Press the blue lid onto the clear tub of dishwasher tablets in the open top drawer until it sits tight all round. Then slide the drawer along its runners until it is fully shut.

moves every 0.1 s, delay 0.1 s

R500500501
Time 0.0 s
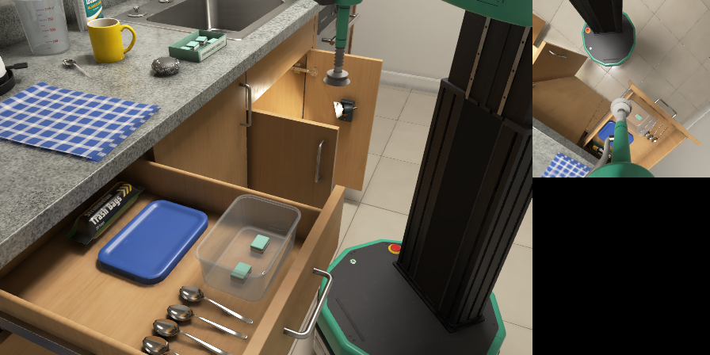C535 R532581432500600501536500407040e569448459

R493502500
R482506498499500501500
R469510495499500502500
R461513494499500503500
R456515493498500504500
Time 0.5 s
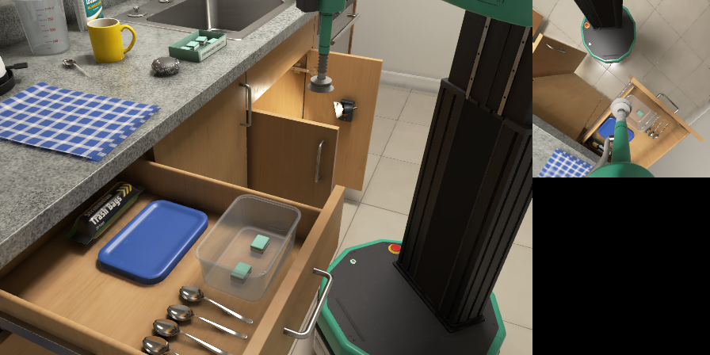C535 R521585430498600500536500407040e562453456

R453516493498500504500
R452517493498500504500
R452517492498500504500
R451516492498500504500
R451516492498500504500
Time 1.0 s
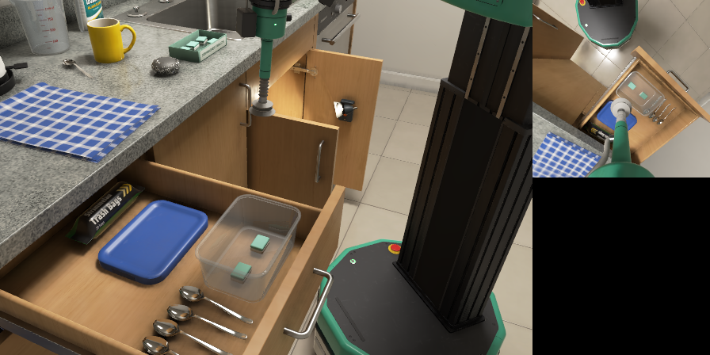C535 R499593425493600497536500407040e550463453

R452517493498500504500
R452516492498500505500
R452516492498500505500
R452516492498500505500
R455516493498500504500
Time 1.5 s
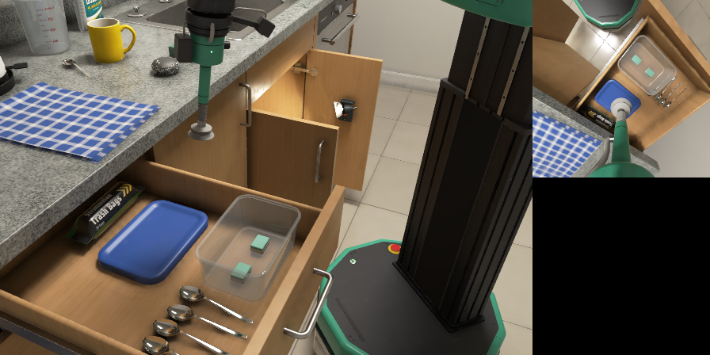C535 R473602421487599494536499407040e538480451

R458514493498500504500
R464511495
R471509496499500503500
R482506497
R492502499499500502500
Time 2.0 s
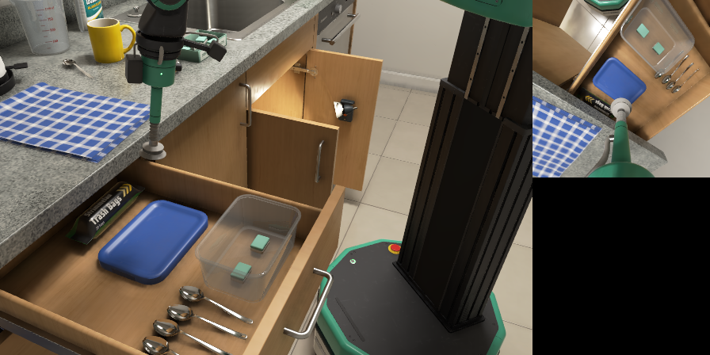C535 R454609417483598493536499407040e530501451

hold
hold
hold
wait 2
R502498502
hold
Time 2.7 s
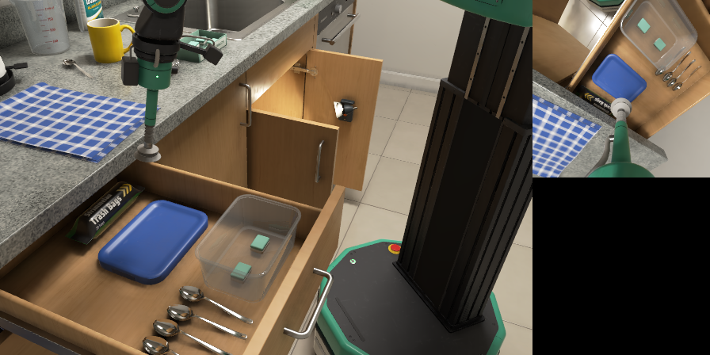C535 R453610417482598492536499407040e530504451

R501498502
hold
hold
R501500502
R501503502e499505500
R501509501e499512500
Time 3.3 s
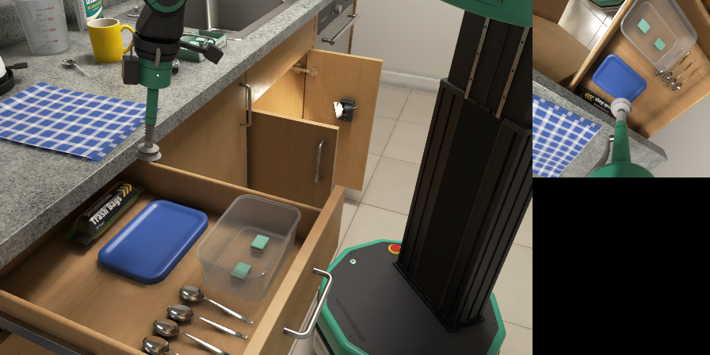C535 R453609417482598492536499407040e530503451

R501517501e500519500
R501523501e499524500
R500522501e499524500
R500521501e499524500
R500520501e500523500
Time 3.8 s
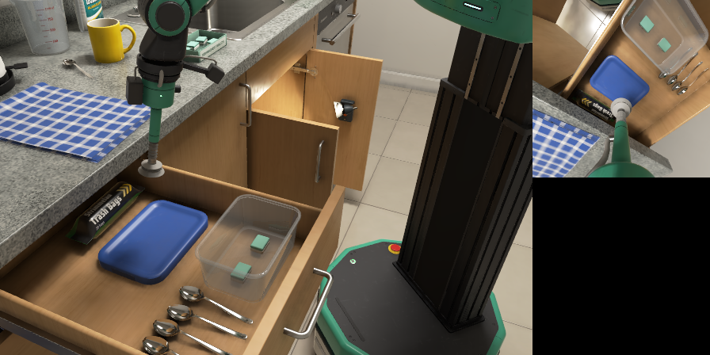C535 R453619417482598492536499407040e529512451

R501521502e500523500
R501519501e500522500
R501521501e500524500
R501522501e499524500
R501520501e499522500
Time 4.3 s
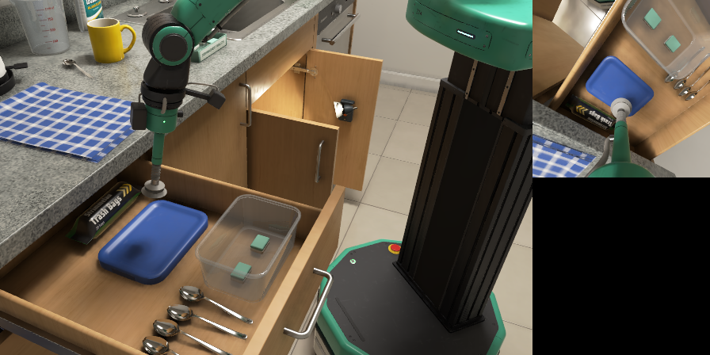C535 R453631417482598492536499407040e530526451

R500517501e500520500
R501518501e500521500
R501520502e500522500
R501518501e500521499
R500513501e500516501
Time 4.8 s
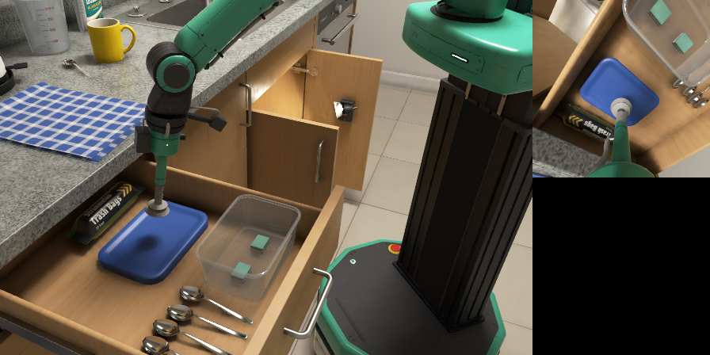C535 R453641417482598492536499407040e530534451

Re500509501
hold
hold
hold
hold
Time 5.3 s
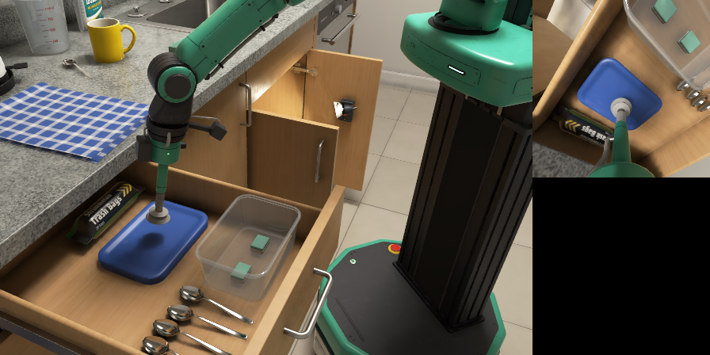C535 R453644417482598492536499407040e530538451

R498510500
R496520500
R496527500
R494524499499500500460
R496520499
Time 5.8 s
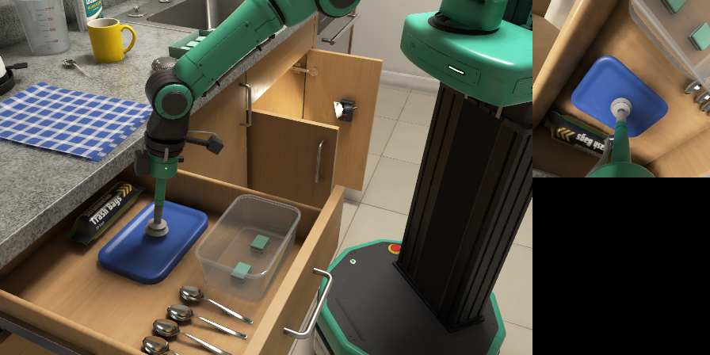C535 R451654417483598492536499407040e529551451

R497514499500500501500
R499507500
R501504501
hold
hold
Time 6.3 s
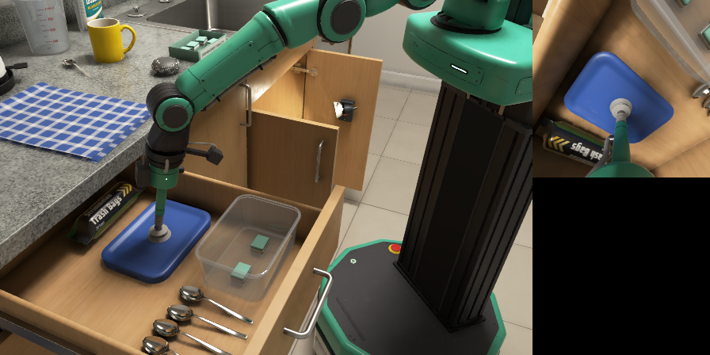C535 R451657417482598492536499407000e529558451

hold
hold
hold
R501492500
R505479500500500500500
R506465498500500499500
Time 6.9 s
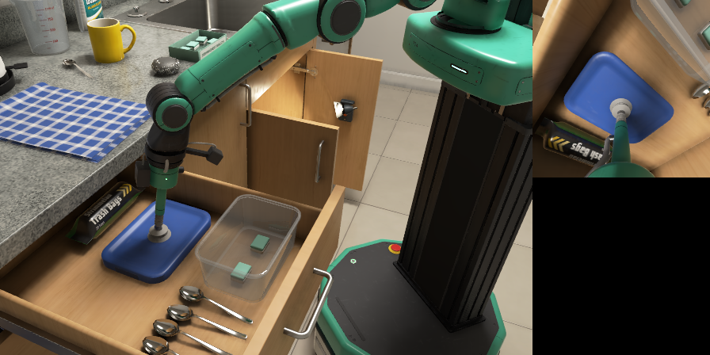C535 R452655417482598492536499407000e529550450

R508461497500500498500
R514458494500500498500
R523460492500500498500
R535472488500500497500
R544487485
